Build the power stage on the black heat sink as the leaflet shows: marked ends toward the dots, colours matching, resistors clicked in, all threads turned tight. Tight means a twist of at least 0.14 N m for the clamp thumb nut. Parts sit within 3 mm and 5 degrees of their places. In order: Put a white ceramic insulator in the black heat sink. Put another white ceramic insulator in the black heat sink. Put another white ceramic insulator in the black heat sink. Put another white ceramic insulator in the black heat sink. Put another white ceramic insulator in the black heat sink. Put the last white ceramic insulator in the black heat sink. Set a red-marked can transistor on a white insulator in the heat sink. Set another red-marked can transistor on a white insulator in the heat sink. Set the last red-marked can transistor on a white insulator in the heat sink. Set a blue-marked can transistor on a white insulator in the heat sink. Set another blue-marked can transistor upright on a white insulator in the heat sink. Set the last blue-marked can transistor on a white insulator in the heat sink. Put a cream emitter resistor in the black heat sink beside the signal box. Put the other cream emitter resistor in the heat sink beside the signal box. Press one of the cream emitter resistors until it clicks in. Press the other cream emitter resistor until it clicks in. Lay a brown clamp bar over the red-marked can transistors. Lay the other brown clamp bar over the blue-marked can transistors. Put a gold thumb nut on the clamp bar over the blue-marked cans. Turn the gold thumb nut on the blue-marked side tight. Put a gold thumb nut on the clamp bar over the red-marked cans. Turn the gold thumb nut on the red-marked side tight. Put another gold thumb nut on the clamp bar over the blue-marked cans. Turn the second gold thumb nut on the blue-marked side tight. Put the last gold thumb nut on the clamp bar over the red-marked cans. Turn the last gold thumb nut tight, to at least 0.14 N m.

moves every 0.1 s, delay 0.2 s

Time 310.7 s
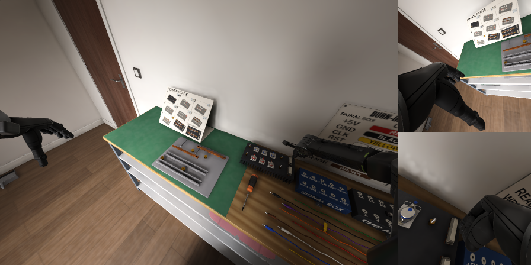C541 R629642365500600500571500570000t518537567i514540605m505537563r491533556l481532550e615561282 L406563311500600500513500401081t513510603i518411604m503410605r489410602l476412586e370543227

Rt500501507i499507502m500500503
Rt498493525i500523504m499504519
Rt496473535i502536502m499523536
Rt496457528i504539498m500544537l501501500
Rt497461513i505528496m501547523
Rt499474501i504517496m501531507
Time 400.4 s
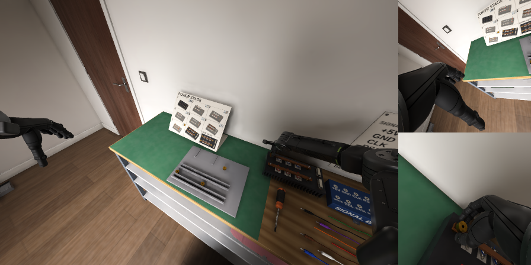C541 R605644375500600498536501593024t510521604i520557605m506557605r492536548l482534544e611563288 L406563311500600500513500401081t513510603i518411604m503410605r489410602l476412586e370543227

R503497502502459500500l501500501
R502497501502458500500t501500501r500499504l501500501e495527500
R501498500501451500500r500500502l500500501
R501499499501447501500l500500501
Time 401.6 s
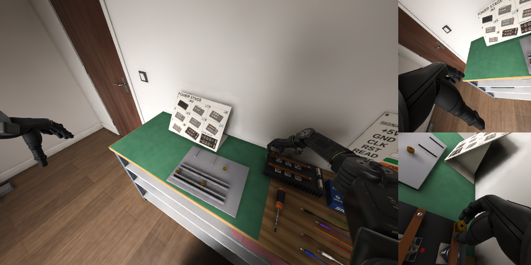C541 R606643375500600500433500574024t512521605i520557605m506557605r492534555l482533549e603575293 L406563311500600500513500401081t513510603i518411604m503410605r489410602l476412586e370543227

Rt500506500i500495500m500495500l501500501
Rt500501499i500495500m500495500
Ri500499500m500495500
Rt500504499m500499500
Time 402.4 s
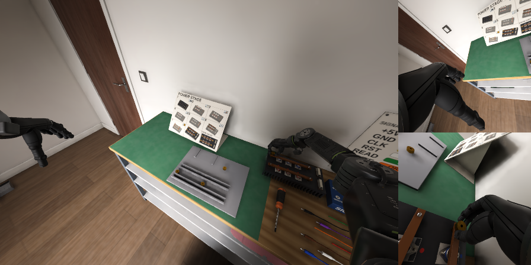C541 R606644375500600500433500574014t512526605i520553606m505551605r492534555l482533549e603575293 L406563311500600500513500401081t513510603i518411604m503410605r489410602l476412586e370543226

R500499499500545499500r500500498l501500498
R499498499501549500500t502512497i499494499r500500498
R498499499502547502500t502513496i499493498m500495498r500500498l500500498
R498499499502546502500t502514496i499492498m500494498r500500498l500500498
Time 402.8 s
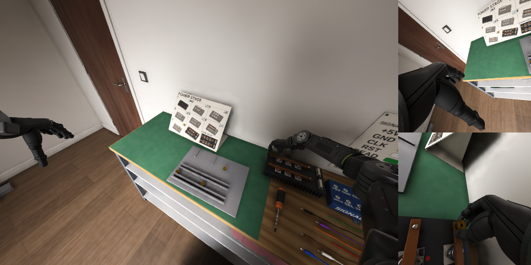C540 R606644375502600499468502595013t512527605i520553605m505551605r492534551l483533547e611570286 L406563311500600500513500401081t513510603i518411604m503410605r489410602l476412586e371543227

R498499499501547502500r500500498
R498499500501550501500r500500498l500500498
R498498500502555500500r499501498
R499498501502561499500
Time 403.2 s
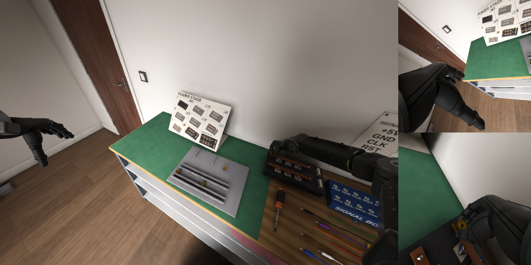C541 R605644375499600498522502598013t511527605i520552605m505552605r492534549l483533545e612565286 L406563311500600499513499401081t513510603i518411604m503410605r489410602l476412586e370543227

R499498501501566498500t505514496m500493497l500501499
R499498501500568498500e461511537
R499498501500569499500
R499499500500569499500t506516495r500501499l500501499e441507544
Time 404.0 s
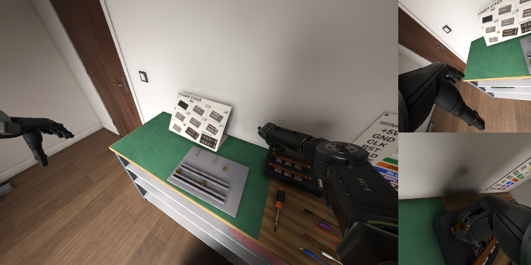C540 R606644375500600500600500498013t509526605i520551605m506552605r491535547l482535543e589571305 L406563311500600500513500401081t513510603i518411604m503410605r489410602l476412586e371543227

hold
hold
R499499500499499500500t506511497i499495498m499495498e496496503
R499498500499496500500t501503499i500498499m500498499e500493502
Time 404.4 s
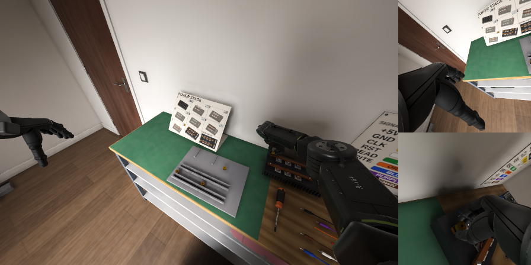C540 R605644375501600501600499494013t511526605i520552605m506552605r492536547l482535543e588571306 L406563311500600500513500401081t513510603i518411604m503410605r489410602l476412586e370543227

R500498500500484501500t500499500i500501500m500501500e514487497
R500499500500470501500t500498500i500501500m501501500
R500500498499453501500t501498500i500502500m500502500
R500500497499441501500t501498500i500503500m500502500
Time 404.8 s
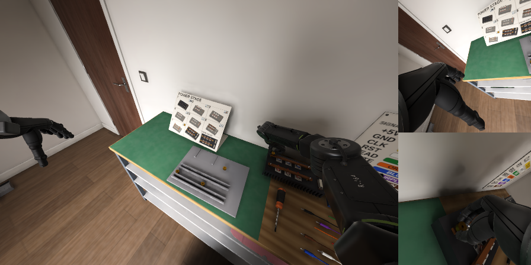C541 R605643375501600501599499510017t510524605i520552605m505554606r492536547l482535543e592567304 L406563311500600499513499401081t513510603i518411604m503410605r489410602l476412586e371543226

R500500497499433501500t501495500i500505500m500505499r500500501l500500501
R500499497500431500500t501496500m500503500r500498503l500499503
R500499497500434500500t502498500r500498505l500498505
R500499497500440501500r500499503l500499503
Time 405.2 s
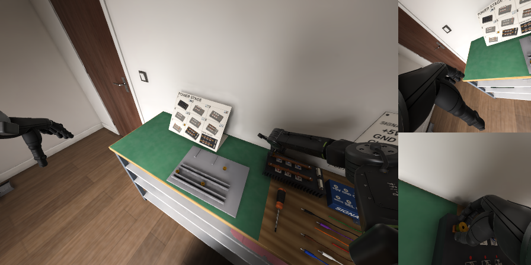C541 R605643375500600499568500574025t511520605i520557605m506558605r492535548l481535544e606563293 L406563311500600500513500401081t513510603i518411604m503410605r489410602l476412586e370543227

R501499498500446501500t501501500r500500502e510495489
R502498499501452501500r500500502l501500501
R503497501502457500500
R502497502502460500500
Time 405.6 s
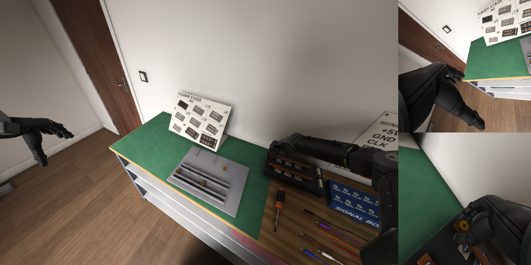C541 R605644374500600498508502600026t512520605i520558605m506558606r492534552l481533547e611562287 L406563311500600500513500401081t513510603i518411604m503410605r489410602l476412586e370543227

R502498501502455500500r500500502l500500501e492533501
R501498500501448501500l500500501
R500499498501450502500r500500502l500500501
R498500497502466502500l500500501
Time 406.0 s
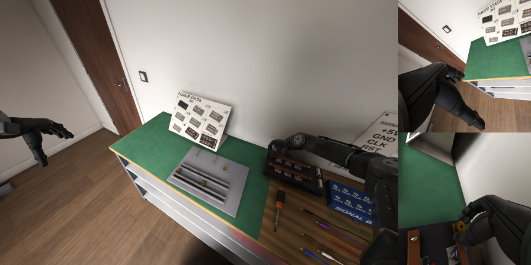C541 R606643375502600498458502591025t512520605i520558605m506558606r492534554l482533548e609570288 L406563311500600500513500401081t513510603i518411604m503410605r489410602l476412586e370543227

Rl500500501
hold
R500498498
hold
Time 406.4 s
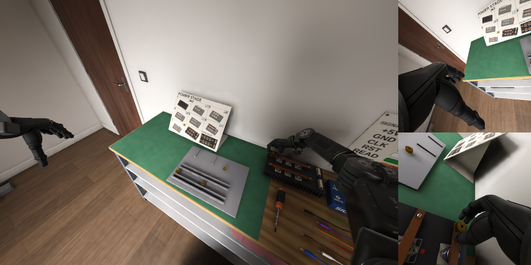C541 R605644375500600500433500574025t512520605i520558605m506558606r492534555l482533549e604575292 L406563311500600499513499401081t513510603i518411604m503410605r489410602l476412586e371543226

R500499499500500500500t500504500i499497500m500497500
Rt500507500i499495500m500494500
Ri500495500
Ri500495500m500494500
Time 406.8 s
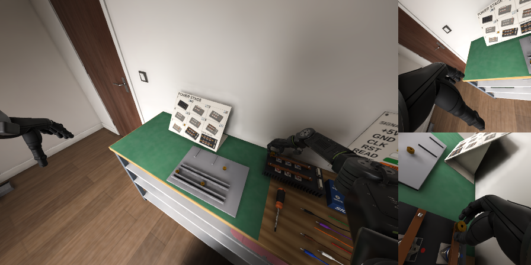C541 R605643375500600500433500574020t512523605i520556605m506556606r492534555l482533550e603575293 L406563311500600500513500401081t513510603i518411604m503410605r489410602l476412586e370543227

Rt500501499i500495500m500494499
Rt500503499i500498500m500498499
Rt501509498i499498499m499497498
Rt502515496i499496498m499495497r500500498l501500498
R500499499500502500500t502518495i499494498m499493497
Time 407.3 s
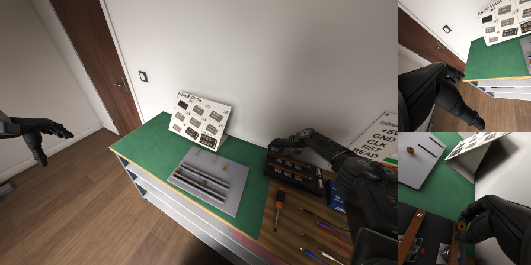C541 R605643375500600500433500574016t512523605i520552606m506552606r492534555l482533550e603575292 L406563311500600500513500401081t513510603i518411604m503410605r489410602l476412586e370543226

R500499499500518500500m500493497r500500497
R500499500500537499500l500500498
R499499499500548499500i499493498r500500498
R499499498501549500500t501515495r500500498l500500498
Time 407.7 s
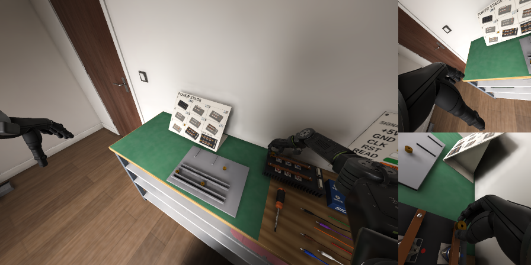C541 R606644375500600499441501581013t513526605i520552606m505551605r492534553l482533548e607573289 L406563311500600500513500401081t513510603i518411604m503410605r489410602l476412586e370543227

R498499498502546502500
R498499499502546502500r500500498l501501498
R498499499502548501500
R498498500502551500500r500500498l500501498
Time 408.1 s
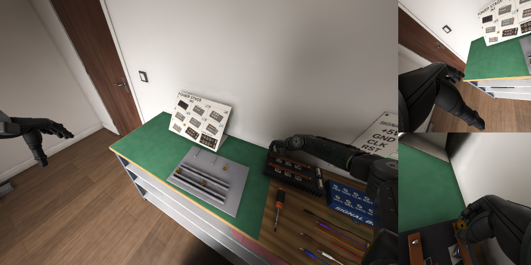C541 R606644375501600499493501600013t512527605i520552606m505552605r492534551l482533545e612566285 L406563311500600500513500401081t513510603i518411604m503410605r489410602l476412586e370543227

R499498501502557499500
R499498501501563499500e476508526
R499498501501567499500t505514496i498492497r500501499l500501499
R499498501501569499500
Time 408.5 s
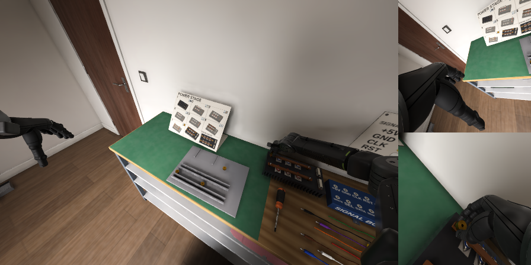C540 R605644375499600499551501586013t510527604i520552606m505552605r492534549l482534543e609567289 L406563311500600500513500401081t513510603i518411604m503410605r489410602l476412586e370543227

R499499500500569499500e448511542
R499499499499565499500e440507542
R498497500499547499500t506516495i499495498m500494498r499501499
R498497500
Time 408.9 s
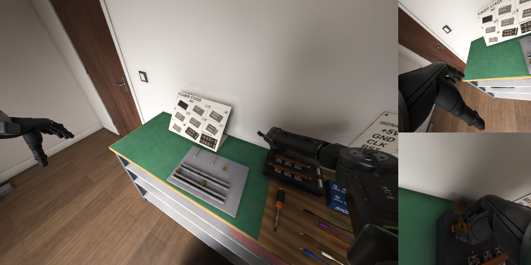C540 R605644375499600500597500525013t510525605i520551605m505551605r492535548l482535543e594570302 L406563311500600500513500401081t513510603i518411604m503410605r489410602l476412586e371543227

hold
hold
hold
hold
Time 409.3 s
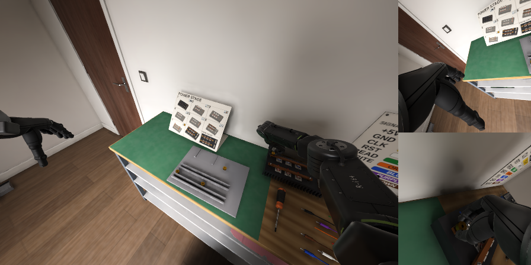C541 R605643375501600500600499495014t511526605i519552605m505553606r491536547l482535543e588570306 L406563311500600500513500401081t513510603i518411604m503410605r489410602l476412586e371543227

R499498499500500501500t502508498i500497499m500496498
R499498499500496501500t498499500i500501500m500499500e502494501
R500498499500484501500t498498500m500501500e514487496
R500499498499470500500t498497500i500502500m500501500
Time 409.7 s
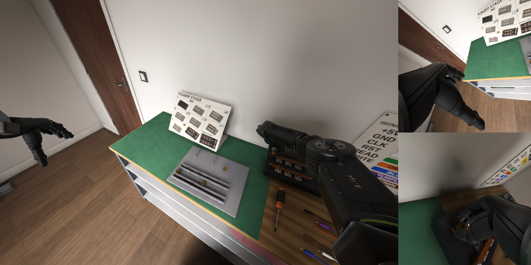C541 R605643375501600500600499495014t513526605i520552605m506553606r491536547l482535543e588570306 L406563311500600500513500401081t513510603i518411604m503410605r489410602l476412586e371543227

R500500497499453500500t499498500i500503500m500502499
R500500497500441501500t499497500i500503500m500502499
R500500497500433501500t500496500i500504500m500505499r500500502l500499503
R500500497500431501500t501497500m500503500r500499503
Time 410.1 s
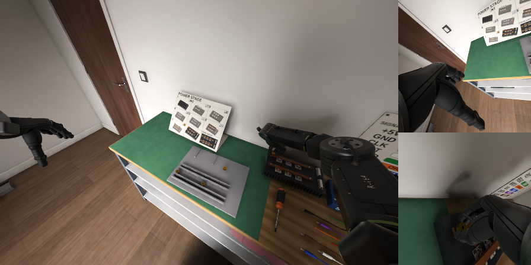C541 R605643375501600500595499533020t512523605i520554605m506555606r491536547l482535543e600564299 L406563311500600499513499401081t513510603i518411604m503410605r489410602l476412586e371543226

R500499497500434500500t501499500r501498504l501498505
R500499498500440500500r500499505l500500503
R501499498500446501500m500499500r500500503e510496489
R502498499501453501500r500501503l500500501
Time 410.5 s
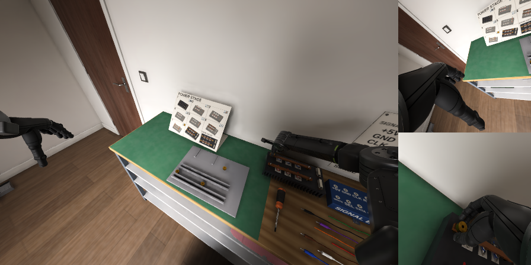C541 R605644375500600499544501590026t512520605i520558605m506559606r492534551l482534547e610562289 L406563311500600500513500401081t513510603i518411604m503410605r489410602l476412586e370543227

R503497501502458500500r500500502l500500501
R502497502502460500500
R502498501502456500500l500500501e493532500
R501498500501449501500r500500501
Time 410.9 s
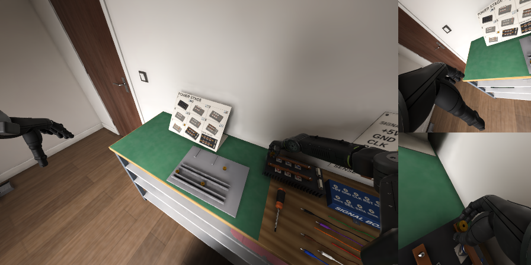C541 R605644374501600498491502600025t512520605i520558605m506558606r492534555l482534548e611564287 L406563311500600500513500401081t513510603i518411604m503410605r489410602l476412586e370543227

R500499498501450502500
R498500497502464502500
hold
hold
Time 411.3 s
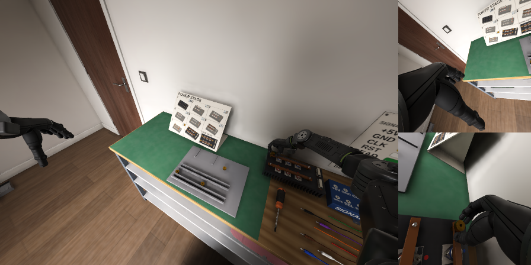C541 R606643375500600499441501581025t512520605i520558605m506558606r492534555l481534549e604574292 L406563311500600500513500401081t513510603i518411604m503410605r489410602l476412586e370543227

hold
hold
R500499499t500503500m500497500l501499501
Rt500506500i500496501m500494500
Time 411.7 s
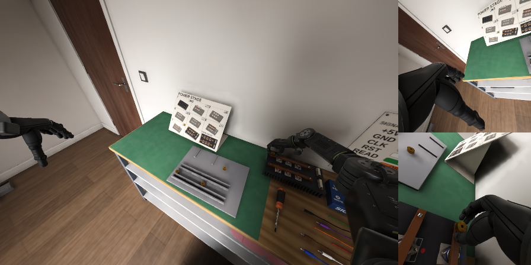C541 R605643375500600500433500574025t512520605i520558605m506558606r492534556l482534549e603575292 L406563311500600500513500401081t513510603i518411604m503410605r489410602l476412586e370543227

Rt500506500
Rt500506499i500495500m500494499
Rt500501499i500493499m500494499
Ri500493499m500499499
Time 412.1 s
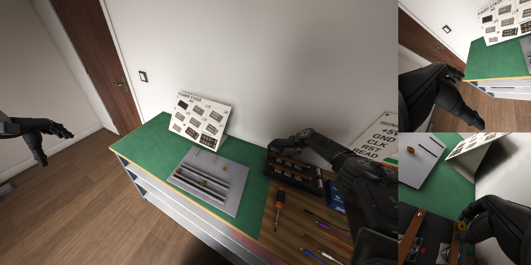C541 R605644375500600500433500574018t512524605i520555606m506553606r492534556l482533550e603575292 L406563311500600500513500401081t513510603i518411604m503410605r489410602l476412586e370543226

Rt501503499i500499500m500498499
Rt501510498i499499499m499496498r500500499l500500499
Rt502515496i499497498m499494498r500500497l500500498
Rt501513497
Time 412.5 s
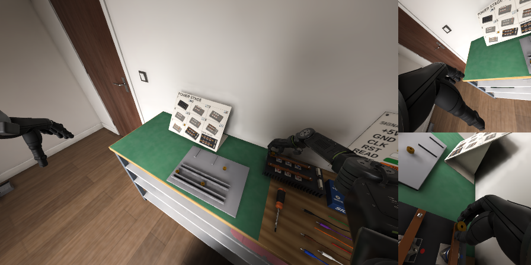C541 R605644375500600500433500574016t512523605i520552606m506552605r492534556l482533550e603575292 L406563311500600500513499401081t513510603i518411604m503410605r489410602l476412586e370543226

R500499499500501500500t501511497l501500498
R500499500500516500500r500500498l501500498
R500499500499536499500t500510497r500500498
R500498499500547500500
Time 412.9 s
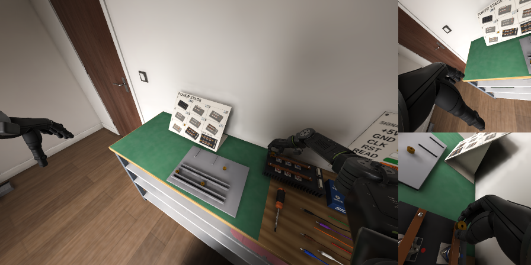C541 R605644375500600500434500575014t513525605i520552605m505552606r492534553l482533548e604574292 L406563311500600500513500401081t513510603i518411604m503410605r489410602l476412586e370543227

R499498498502548501500t500511497i499495499r500500498l500500498
R498499498502545501500t500512497i499494499r500500498
R498499499501545501500t501514496i498492498m500494497r500500498l500500498
R498499499501547501500r500500498
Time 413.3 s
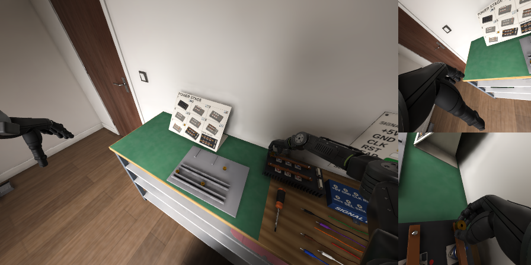C540 R606644375501600499479501598013t512526604i520553605m505551605r492534551l482533546e612567286 L406563311500600500513500401081t513510603i518411604m503410605r489410602l476412586e370543227

R499498500502550500500m500493497r500501498l500501499
R499498501502556500500m500492497l500501499
R500498501502562499500
R500498501501566499500e469509532
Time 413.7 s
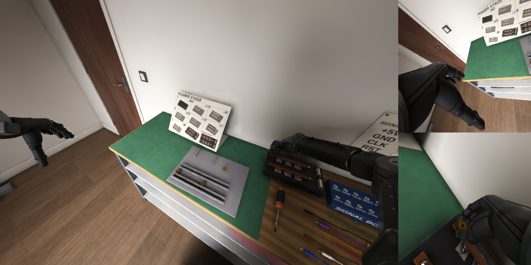C541 R605644374500600499532501595013t510527604i520552605m505552605r492534548l482534544e611565287 L406563311500600499513499401081t513510603i518411604m503410605r489410602l476412586e370543226

R500498501501568499500
R500498500500569499500t505514496i499494498r499501499l500501499
R499498499500568499500e441511542
R498498499499551499500
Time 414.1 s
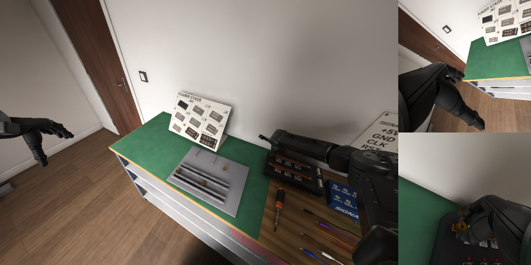C540 R605644375499600500588500547013t509525605i520550605m505551605r492535548l482534543e600569298 L406563311500600500513500401081t513510603i518411604m503410605r489410602l476412586e371543227

R498497499499530499500
hold
hold
hold
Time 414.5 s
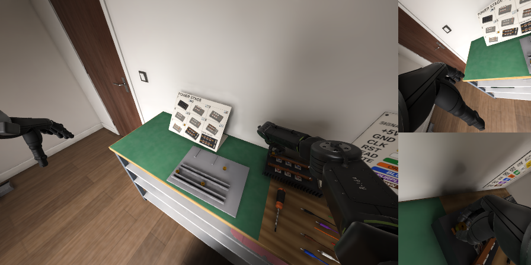C541 R606644375501600500600499496013t510526605i520550605m505552606r491535547l482535543e588571305 L406564311500600500513500401081t513510603i518411604m503410605r489410602l476412586e371543226

Rt507515495r500501500
R499498499500500501500t504509498i499497499m500495498
R499498499500499501500t500501500i500499500m500499500r500499500e499496502
R499498499500493501500t499499500i500501500m500501500r500499500e506492499
